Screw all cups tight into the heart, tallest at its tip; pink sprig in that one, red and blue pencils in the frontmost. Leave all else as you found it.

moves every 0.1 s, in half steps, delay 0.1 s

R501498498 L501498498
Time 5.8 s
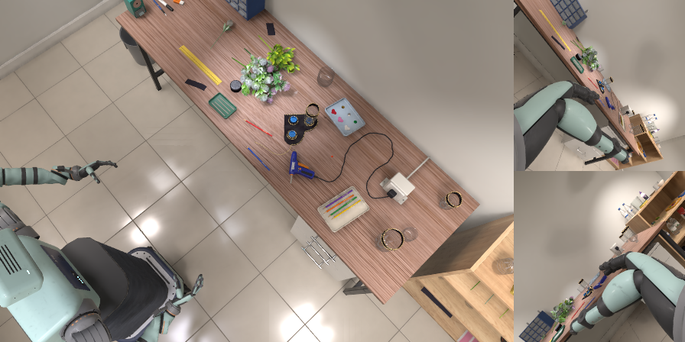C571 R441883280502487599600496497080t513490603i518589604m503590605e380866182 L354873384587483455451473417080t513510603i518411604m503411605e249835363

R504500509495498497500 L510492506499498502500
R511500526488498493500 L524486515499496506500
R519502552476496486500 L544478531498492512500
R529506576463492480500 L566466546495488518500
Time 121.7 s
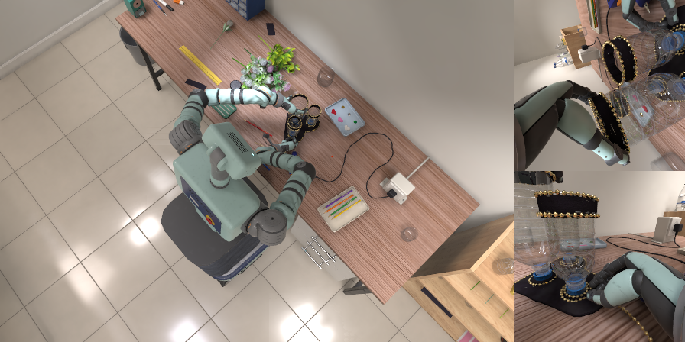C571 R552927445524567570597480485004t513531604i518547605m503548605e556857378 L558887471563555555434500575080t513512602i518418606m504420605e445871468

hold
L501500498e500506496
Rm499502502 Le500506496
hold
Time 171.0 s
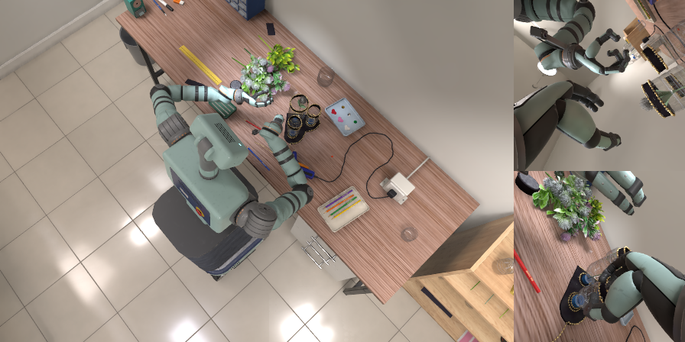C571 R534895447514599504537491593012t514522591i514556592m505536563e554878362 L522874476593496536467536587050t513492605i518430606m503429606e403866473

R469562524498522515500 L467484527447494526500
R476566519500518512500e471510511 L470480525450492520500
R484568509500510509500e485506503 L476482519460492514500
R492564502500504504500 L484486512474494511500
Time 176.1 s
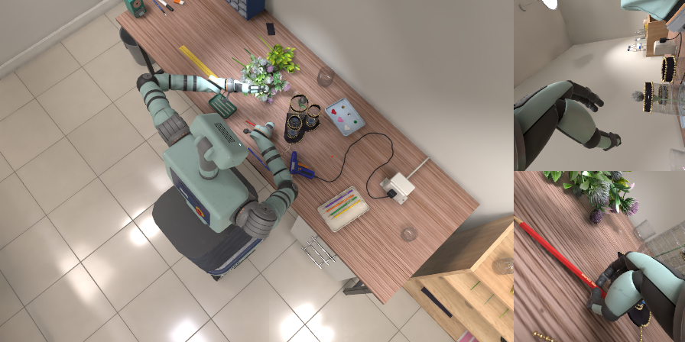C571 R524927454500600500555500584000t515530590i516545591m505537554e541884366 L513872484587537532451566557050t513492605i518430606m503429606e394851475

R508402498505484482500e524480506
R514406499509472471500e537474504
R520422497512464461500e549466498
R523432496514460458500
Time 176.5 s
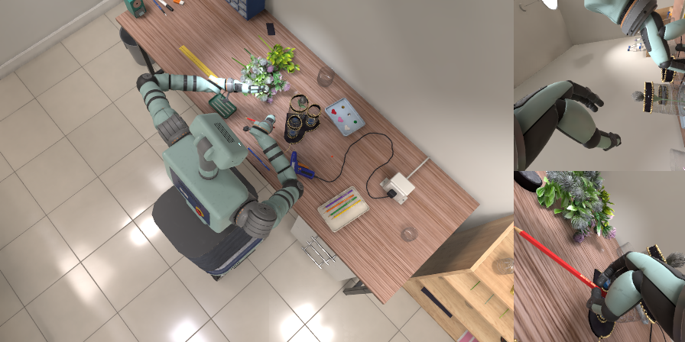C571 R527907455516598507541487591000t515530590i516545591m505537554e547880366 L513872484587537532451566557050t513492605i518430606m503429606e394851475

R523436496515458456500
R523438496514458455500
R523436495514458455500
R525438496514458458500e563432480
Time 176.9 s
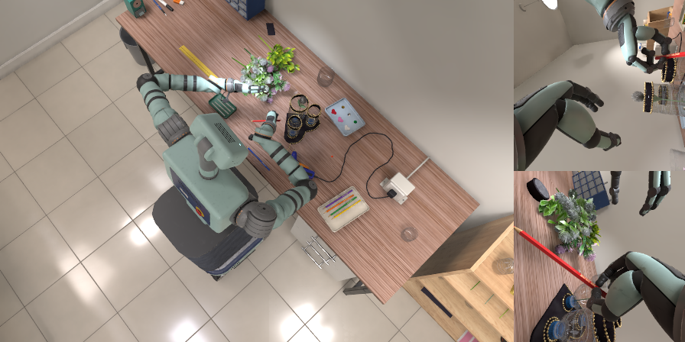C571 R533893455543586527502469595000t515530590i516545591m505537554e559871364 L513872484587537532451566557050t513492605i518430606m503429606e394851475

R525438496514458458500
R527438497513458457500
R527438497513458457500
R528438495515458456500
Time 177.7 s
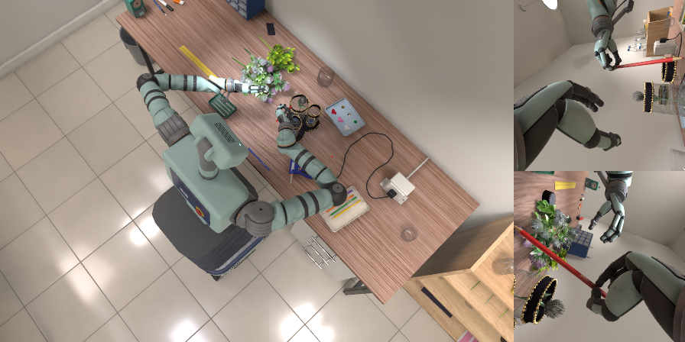C571 R546863456551535578423478560000t515530590i516545591m505537554e582836348 L513872484587537532451566557050t513492605i518430606m503429606e394851475

R530440499514458458500
R528448499511464463500
R520462497508474473500
R511476497506484485500
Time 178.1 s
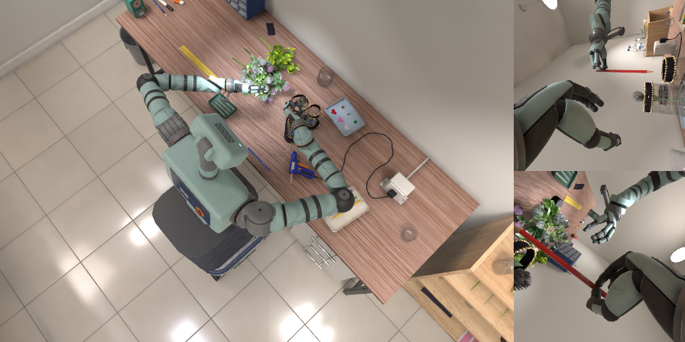C571 R551853456537517591407497538000t515530590i516545591m505537554e585829343 L513872484587537532451566557050t513492605i518430606m503429606e394851475

R504488497503494495500
R499494497
R497496496500500500500
hold
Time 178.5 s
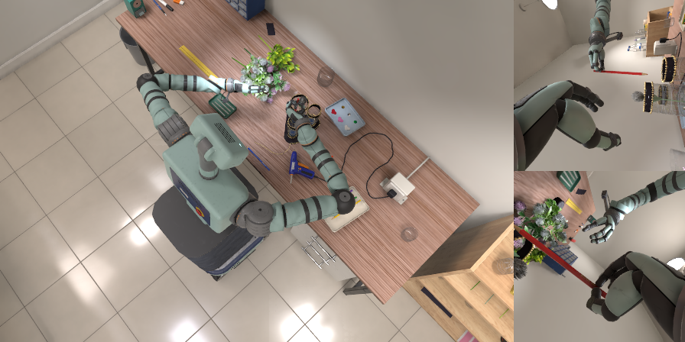C571 R552851456533514593406501533000t515530590i516545591m505537554e585829341 L513872484587537532451566557050t513492605i518430606m503429606e394851475

R502504497497500501500
R508514498490500501500
R511532497489498503500
R511554497492498507500
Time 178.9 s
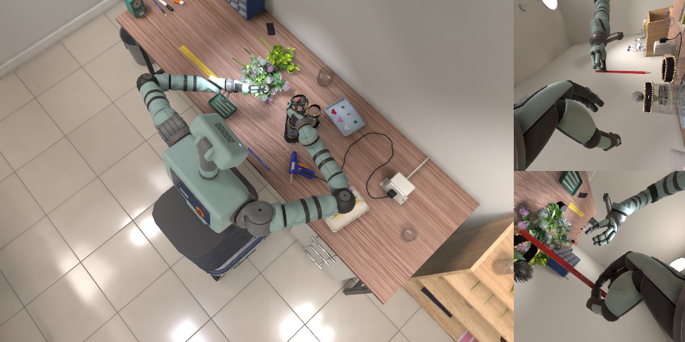C571 R553854456533518593406501533000t515530590i516545591m505537554e585828341 L513872484587537532451566557050t513492605i518430606m503429606e394851475

R511568497494500506500
R512572495498500508500
R510572494501500510500
R512572495500502512500
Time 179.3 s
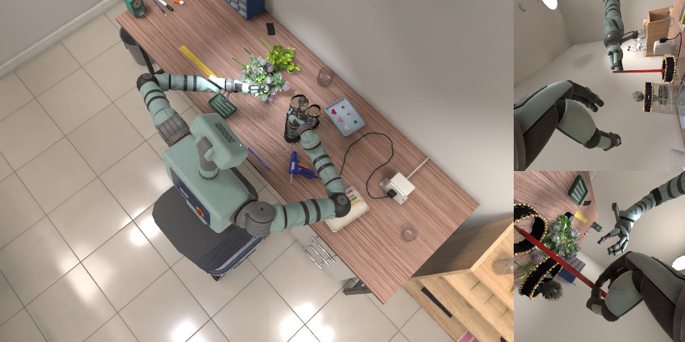C571 R556870456531523592405497532000t515530590i516545591m505537554e584840340 L513872484587537532450566557050t513492605i518430606m503429606e394851475

R511568497500502512500
R511564497501500510500
R509556496501500507500
R506542497501500507500
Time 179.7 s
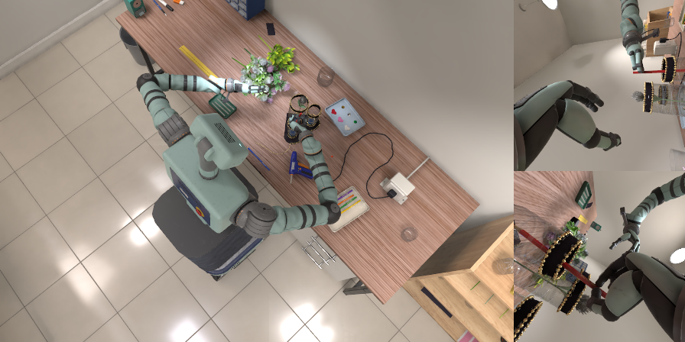C571 R558885456529525592406489532000t515530590i516545591m505537554e578859338 L513872484587537532450566557050t513492605i518430606m503429606e394851475

R504526497
R503514499
R501504498499500502500
hold
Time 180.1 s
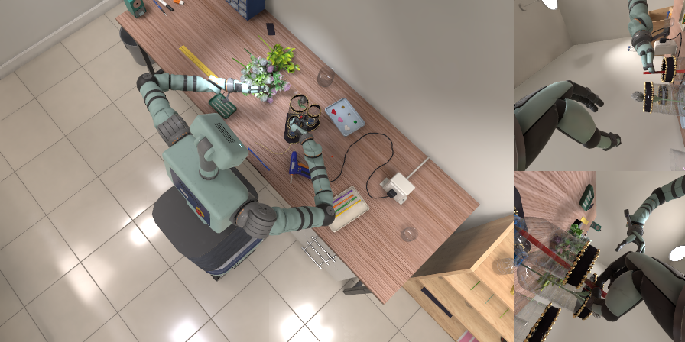C571 R559891456528526592406486532000t515530590i516545591m505537554e575867337 L513872484587537532450566557050t513492605i518430606m503429606e394851475

R499498497
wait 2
Rt500501500i500498499
Rt501500500i500499500
Rt500499500i500501500
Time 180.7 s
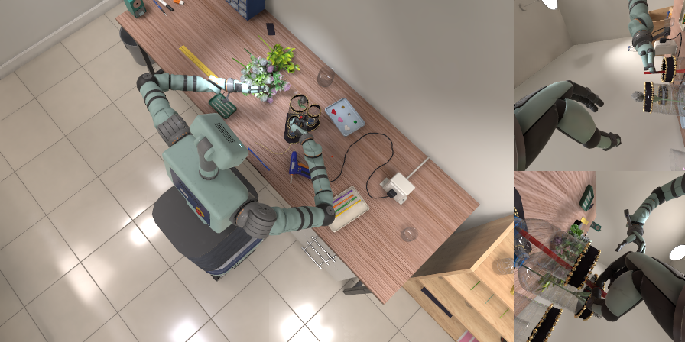C571 R559891456528527592406486532000t515530590i516545591m505537554e575867337 L513872484587537532451566557050t513492605i518430606m503429606e394851475

Rt500498500i500502500
Rt500497500i500503500
Rt499495500i499507500m500500502
Rt499493501i498509500m500499504
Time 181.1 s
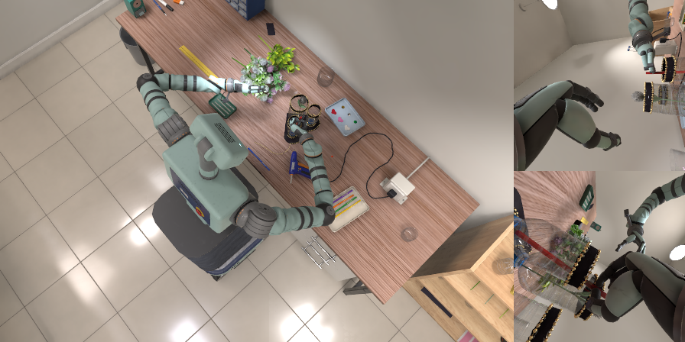C571 R559891456528527592406486532001t515528590i516547591m505537554e575867337 L513872484587537532451566557050t513492605i518430606m503429606e394851475

Rt500495500i499508500m500499506
Rm500500505
Rt500499500m500500504
R499494493
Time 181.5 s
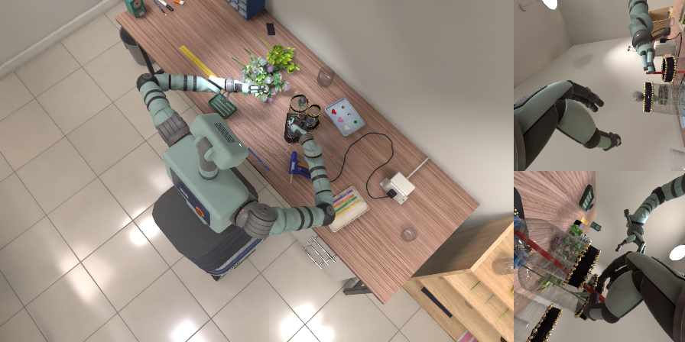C571 R559891456528527592406486532011t515522590i514556591m505536560e575867337 L513872484587537532451566557050t513492605i518430606m503429606e394851475

R496492486
R493488476m500500501
R488484464
R485472448
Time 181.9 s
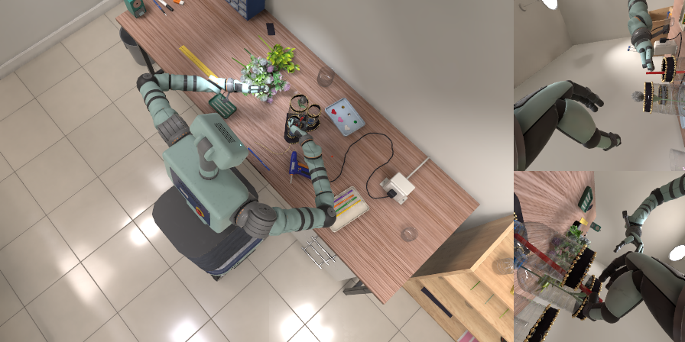C571 R558890453528527592406486533012t514522590i515557591m505536562e576865333 L513872484587537532451566557050t513492605i518430606m503429606e394851475

R480456437
R476452436501506507500
R474458449499518522500
R476476473498528536500
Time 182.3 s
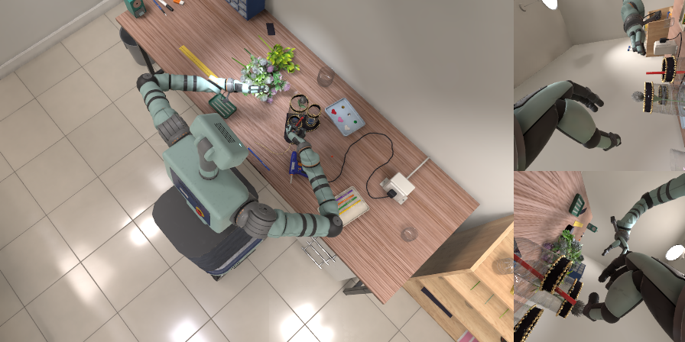C571 R555882441530527592408484535012t514522590i515557591m505537562e580859324 L513872484587537532451566557050t513492605i518430606m503429606e394851475

R483498497496534544500
R485514510495536545500e478548515
R485520510495538545500
R485524503494538544500
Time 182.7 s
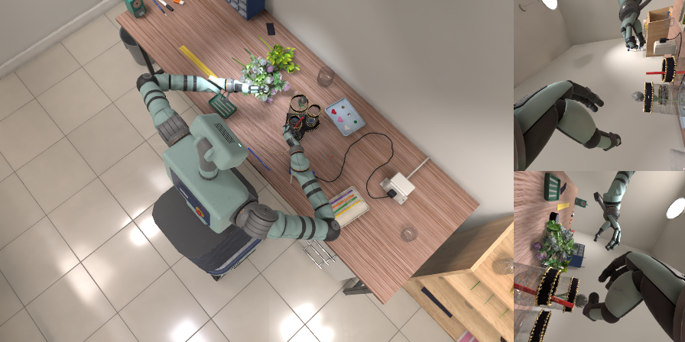C571 R551882439540541582428460556012t514522590i515557591m505537562e577865322 L513872484587537532450566557050t513492605i518430606m503429606e394851475

R483526497491538545500
R482526492491538545500
R481528489490538543500
R478532486487538543500
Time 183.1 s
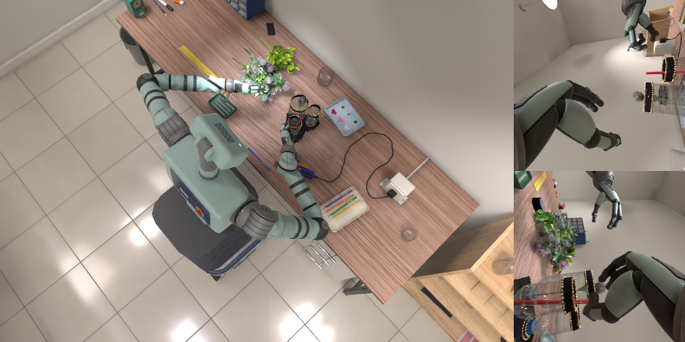C571 R547889439544561566464445575012t514522590i515557591m505537562e568878325 L513872484587537532451566557050t513492605i518430606m503429606e394851475

R477532480487540543500e431560512
R472532476487540541500
R469532469484540541500
R463530464482540540500
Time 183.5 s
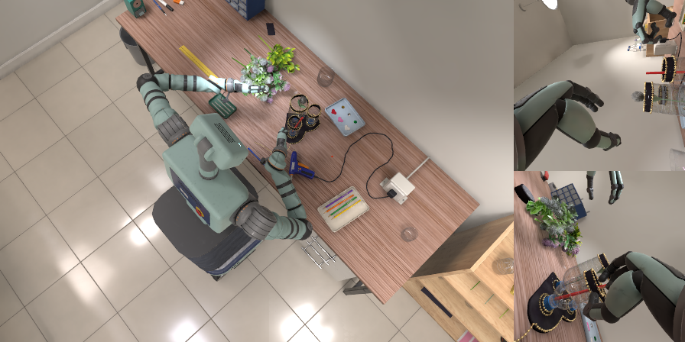C571 R541898434535583544512450586012t514522590i515557591m505537562e547895328 L513872484587537532451566557050t513492605i518430606m503429606e394851475

R459526459481540538500e396548514
R457522453480542537500e408534518
R455518450476542535500e395526520
R451512443475542532500e369522519
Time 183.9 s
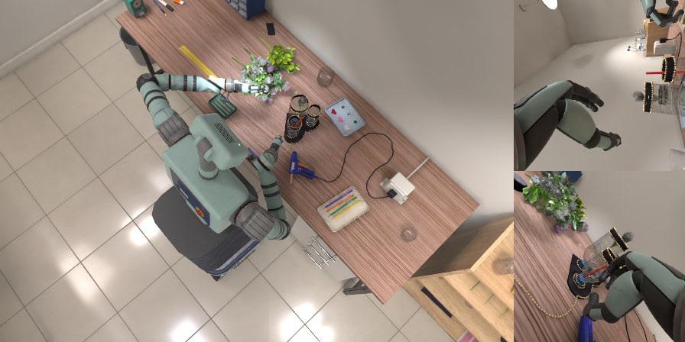C571 R531905424518596522551472582012t514522590i515557591m505537562e525904331 L513872484587537532451566557050t513492605i518430606m503429606e394851475

R448510437474544531500e367512518
R457528446478536524500e427504503
R475562470486520513500e503502479
R492574486494508503500e530502471
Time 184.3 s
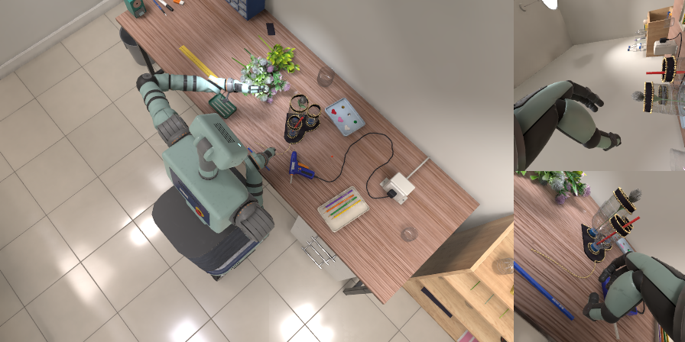C571 R521911412501600503575497567012t514522590i515557591m505537562e510905330 L513872484587537532451566557050t513492605i518430606m503429606e394851475

R499558493e526500478
R500532496e516500488
R499510497e506500497
R498500499e502500501
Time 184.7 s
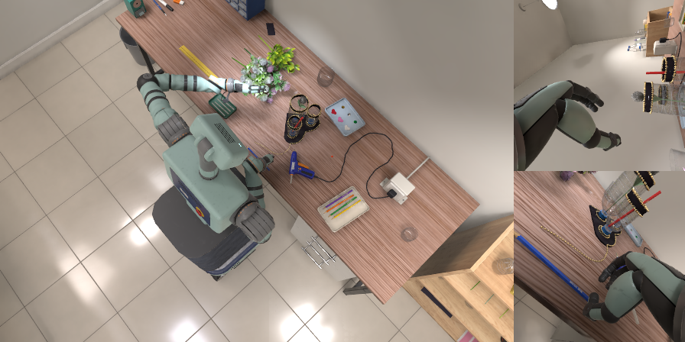C571 R521922411501600501576499565012t514522590i515557591m505537562e513906326 L513872484587537532450566557050t513492605i518430606m503429606e394851475

Re501498503
hold
R502502497499500502500
R506514494
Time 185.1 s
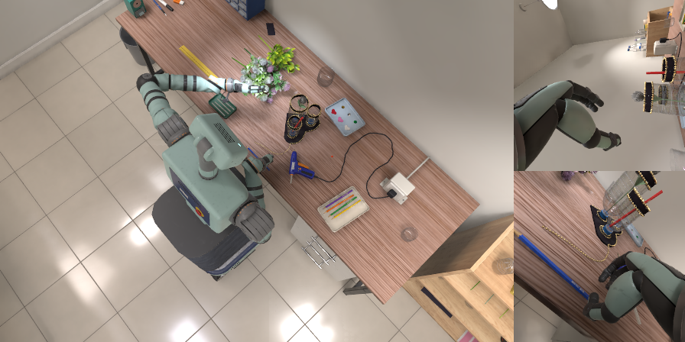C571 R521923411500600501576499565012t514522590i515557591m505537562e513906326 L513872484587537532451566557050t513492605i518430606m503429606e394851475

R508524490
R509530491
R507530492
R503524495e520498493
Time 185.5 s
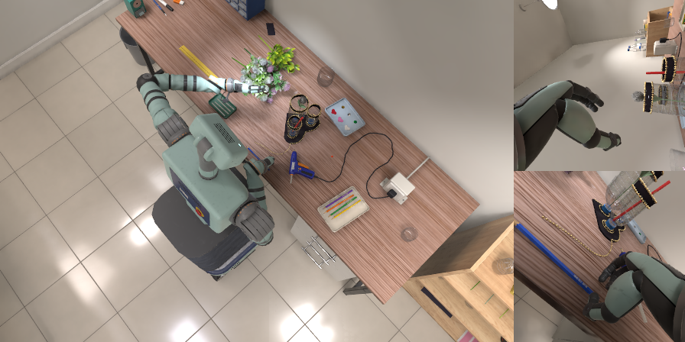C571 R522928410500600500576500565012t514522590i515557591m505537562e516905323 L513872484587537532451566557050t513492605i518430606m503429606e394851475

R502516497
R501510498
hold
R499500497
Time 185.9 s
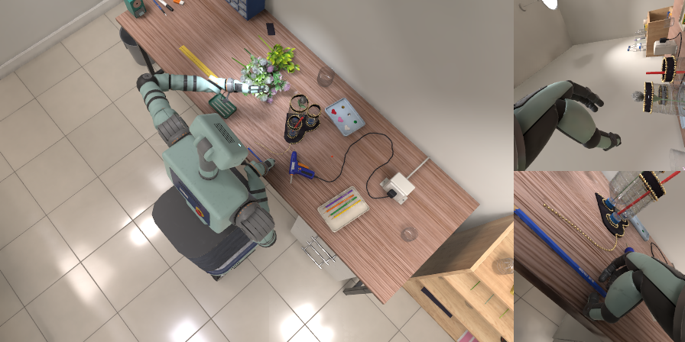C571 R523932409500600500576500565012t514522590i515557591m505537562e519905322 L513872484587537532451566557050t513492605i518430606m503429606e394851475

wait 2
Rt500505500i500496501
hold
Ri500496501
Ri500496500
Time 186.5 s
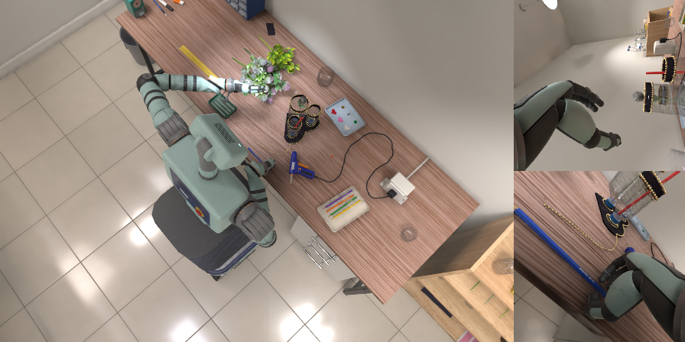C571 R523932409500600500576500565008t514525590i515554591m505537562e519905322 L513872484587537532451566557050t513492605i518430606m503429606e394851475

Ri500496500
Rt500501500i500496500
Rt500502500i500496501
Rt500502500i500496501
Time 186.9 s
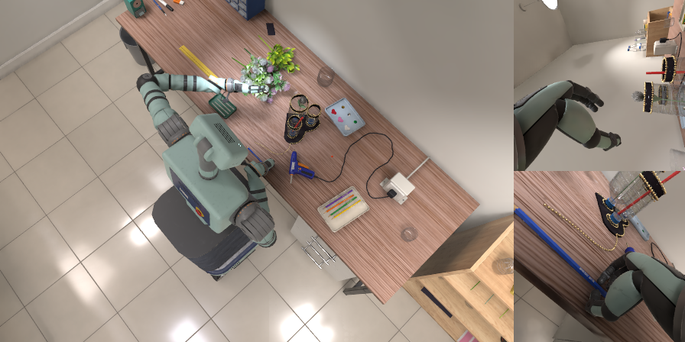C571 R523933409500600500576500565003t514527590i515550591m505537562e519905322 L513872484587537532451566557050t513492605i518430606m503429606e394851475

Rt500503500i500496501
Rt500504500i500496500
Rt500499500i500500501
Rt500501499i500499499m500500499
Rt501503498i501497498m500500497
hold
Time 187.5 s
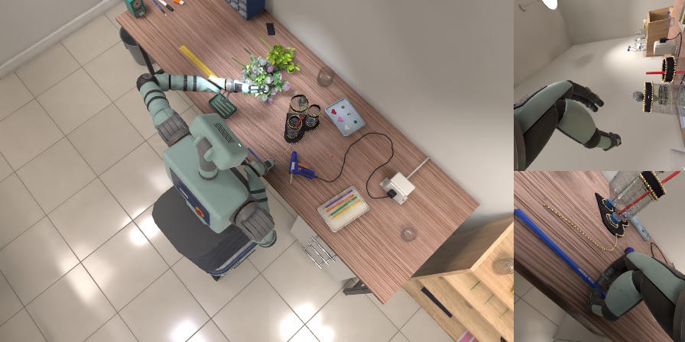C571 R523932409500600500576500565000t514529590i516546591m505537562e519905322 L513872484587537532451566557050t513492605i518430606m503429606e394851475

Rm500500497
Rm500500497
hold
Rm500500497
hold
R499498497
R499494497m500501498
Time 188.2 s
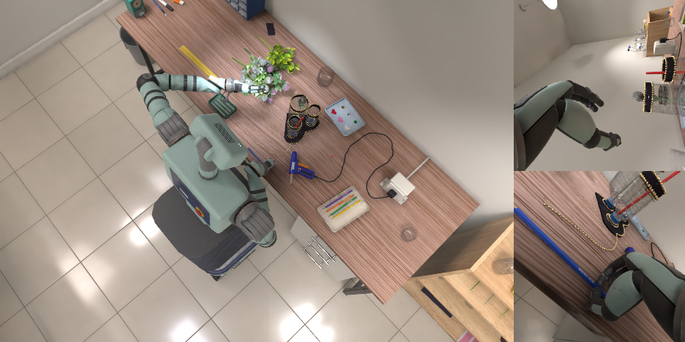C571 R523933409500600500576500565000t515530590i516546591m505537556e519905322 L513872484587537532451566557050t513492605i518430606m503429606e394851475

R498490499
R498484499
R501468498
R501446498
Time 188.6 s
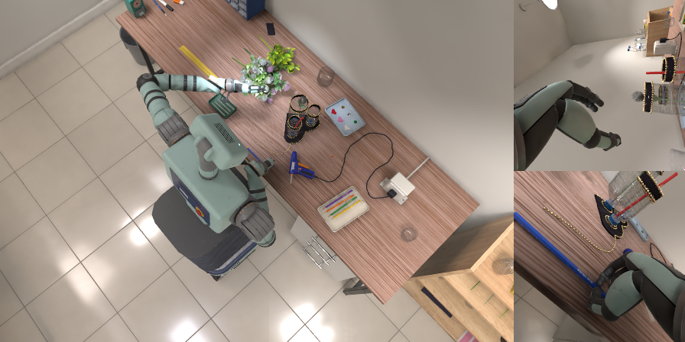C571 R523929409500600500576500565000t515530590i516546591m505538554e517905323 L513872484587537532451566557050t513492605i518430606m503429606e394851475

R505428503500494496500e485500526
R514414512501484489500e506496538
R523420524502472480500e538492539
R533440535505460471500
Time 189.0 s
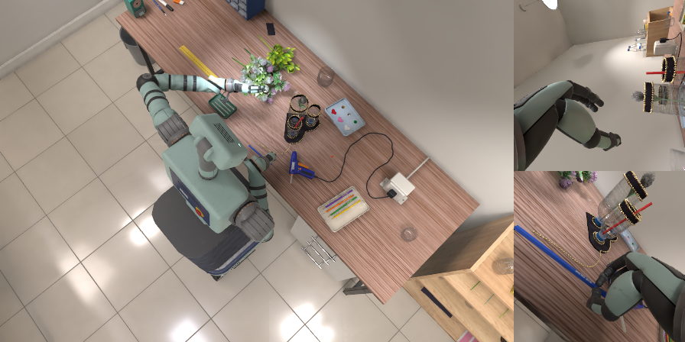C571 R526912413508600501567494574000t515530590i516546591m505538554e519905330 L513872484587537532451566557050t513492605i518430606m503429606e394851475

R541450541506454464500
R543452542505454462500
R541450541504456459500
R539444540504458456500e607444525
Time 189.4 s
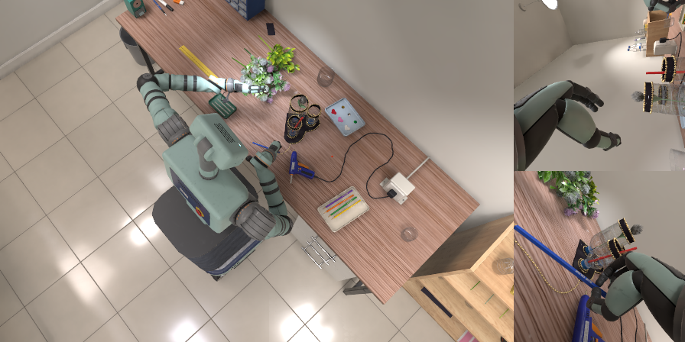C571 R535903422531595510538478590000t515530590i516546591m505538554e536900334 L513872484587537532450566557050t513492605i518430606m503429606e394851475

R536438538504460456500e603434525
R534436537505460455500
R534432537506462453500
R531426535506464453500
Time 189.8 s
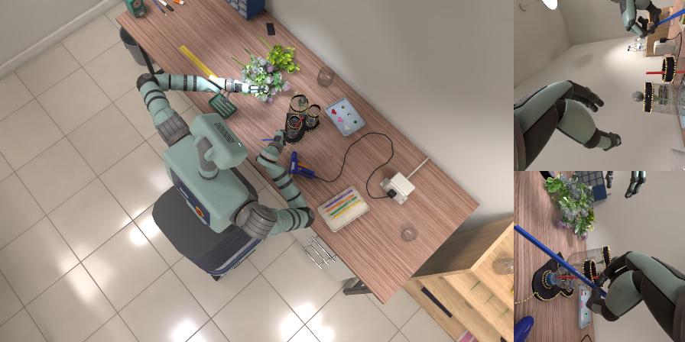C571 R543889431556579526500469595000t515530590i516546591m505538554e557886339 L513872484587537532451566557050t513492605i518430606m503429606e394851475

R528422532505468450500
R525420530506470448500e558416514
R521416528507470447500e555412512
R519414524507472447500e546414507
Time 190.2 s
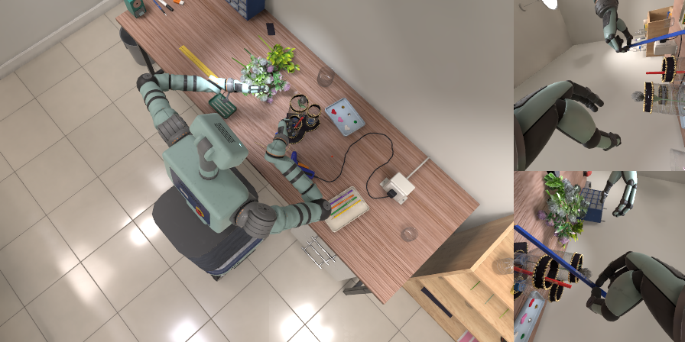C571 R550872440573551545465472589000t515530590i516546591m505538554e572869343 L513872484587537532451566557050t513492605i518430606m503429606e394851475

R515412522508476448500e538416505
R510410519508478448500
R507422513507480454500
R505442507505486466500
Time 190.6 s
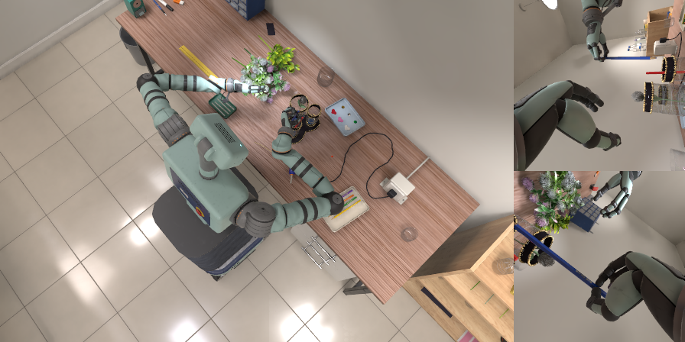C571 R553852445577517561441487579000t515530590i516546591m505538554e580850345 L513872484587537532451566557050t513492605i518430606m503429606e394851475

R504464505503492481500
hold
R499494497501500498500
hold
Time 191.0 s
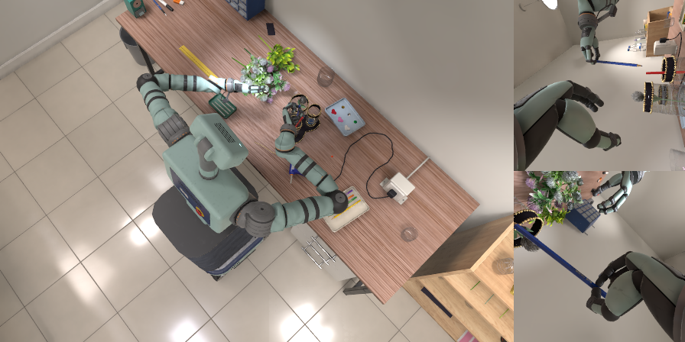C571 R554845447576507565435493576000t515530590i516546591m505538554e582843344 L513872484587537532451566557050t513492605i518430606m503429606e394851475

hold
hold
hold
R500498496
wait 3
R499512497
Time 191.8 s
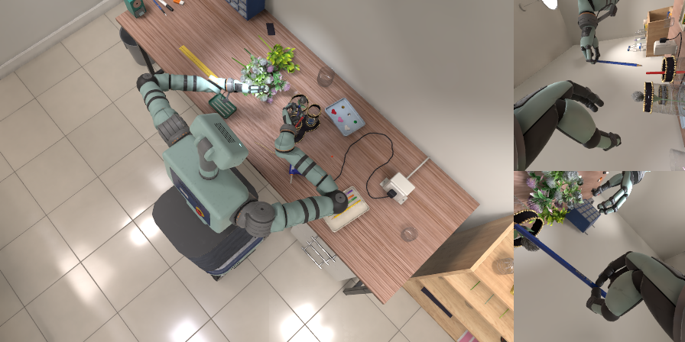C571 R554845447576506565435493576000t515530590i516546591m505538554e582843344 L513872484587537532451566557050t513492605i518430606m503429606e394851475

R500528500
R501546503497498501500
R500564504495498502500e492530498
R499572506e488536500
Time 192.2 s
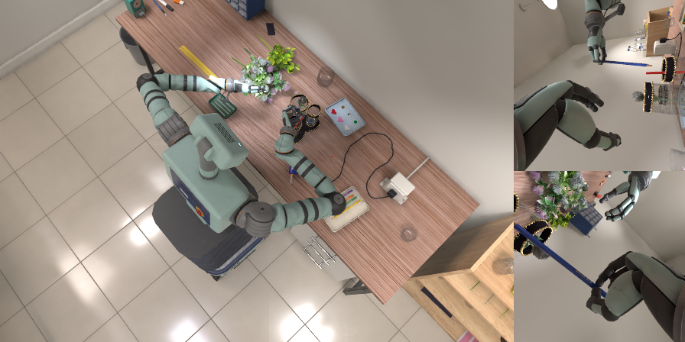C571 R554854448575508565435494576000t515530590i516546591m505538554e581847344 L513872484587537532450566557050t513492605i518430606m503429606e394851475

R499576506497500501500e487542499
R500574504e485544498
R500574504e483544497
R502574505
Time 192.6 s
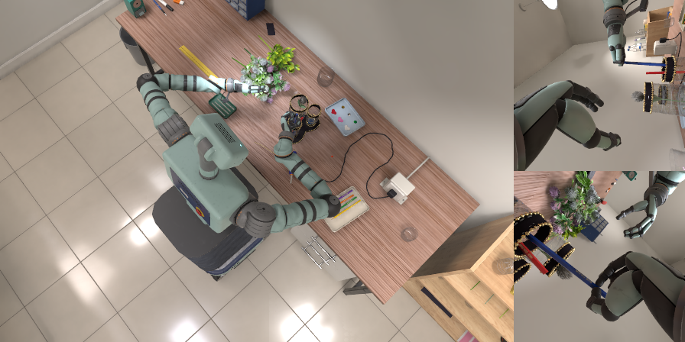C571 R554871450575509565435495576000t515530590i516546591m505538554e578856344 L513872484587537532450566557050t513492605i518430606m503429606e394851475

R502568505
R499554502
R500538500
R500522500
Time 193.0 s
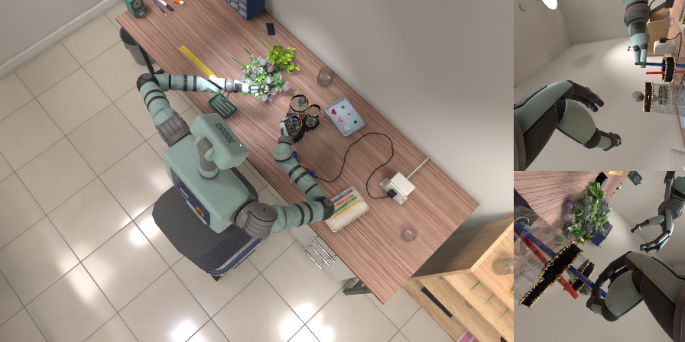C571 R554885451575509565435495576000t515530590i516546591m505538554e574865343 L513872484587537532450566557050t513492605i518430606m503429606e394851475

R500512500
hold
hold
hold
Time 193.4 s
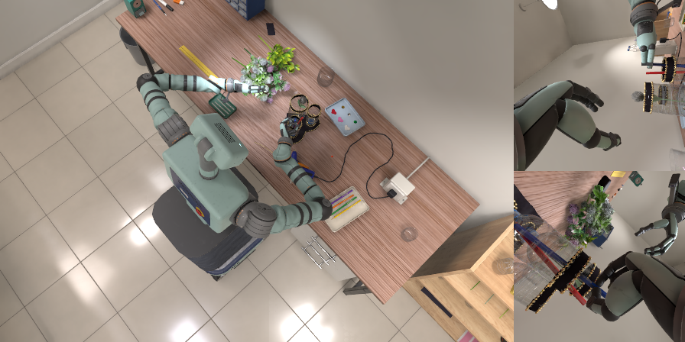C571 R554888451575509565435495576000t515530590i516546591m505538554e573868343 L513872484587537532451566557050t513492605i518430606m503429606e394851475

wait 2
Rt500501500i500499500
Rt500499500i500501500
Rt500498500i500502500
Rt500497500i500502500
Rt500496500i499505500m500500501
